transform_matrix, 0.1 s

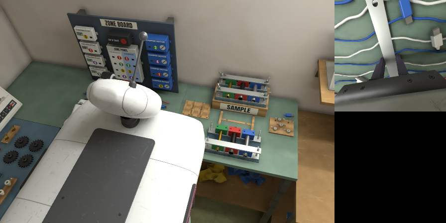R 639 383 862, 0 0 -100, -4 100 0, 29. Base. Camera -246 -286 2034, 60 24 -76, 29 -95 -8
matrix: -0.999 -0.039 -0.002 0.639 -0.039 0.999 -0.002 0.383 0.003 -0.002 -1.000 0.862; gripper: 0.029
base: 0.000 0.000 0.000

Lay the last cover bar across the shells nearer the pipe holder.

matrix: -0.999 -0.039 -0.001 0.640 -0.039 0.999 -0.002 0.382 0.001 -0.002 -1.000 0.872; gripper: 0.000
